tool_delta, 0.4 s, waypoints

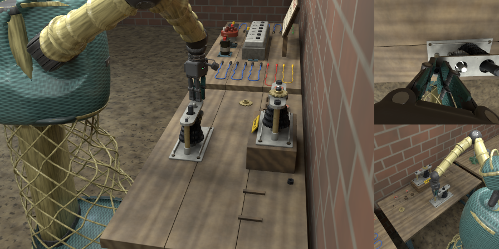R 24 621 1506, 0 100 1, -53 1 -85, 15. Base. Camera 784, -1 44 90, 100 3 0

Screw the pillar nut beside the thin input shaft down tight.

R499499500499500598485 B500500500
